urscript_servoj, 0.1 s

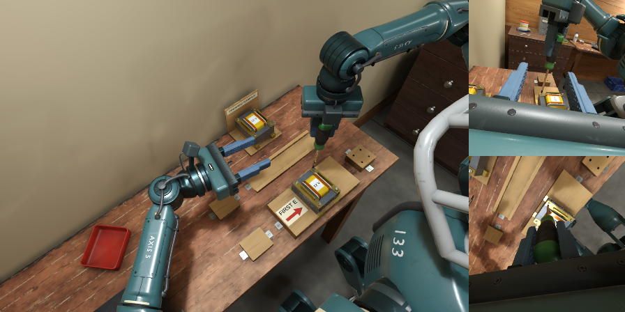R joints 116 30 -91 108 -65 94 -59, 378 -78 232, 1 1 -100, -67 -74 -2, 29. L joints 76 56 -77 102 -12 57 -85, 423 78 247, -19 -98 -4, -98 19 0, 56. Torso joints 292. Base. Camera 143 298 787, 47 -28 -84, -61 -78 -9
servoj([2.0257, 0.5312, -1.5893, 1.8903, -1.1407, 1.6353, -1.0356]) # right
rq_move(188) # right
servoj([1.3236, 0.9848, -1.3474, 1.7725, -0.2107, 0.9943, -1.4880]) # left
rq_move(125) # left
set_torso([0.292])
set_base([0.000, 0.000, 0.0000])

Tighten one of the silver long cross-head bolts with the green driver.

servoj([1.9752, 0.5239, -1.5318, 1.8818, -1.1639, 1.6730, -1.5159]) # right
rq_move(254) # right
set_base([0.000, 0.000, 0.0001])
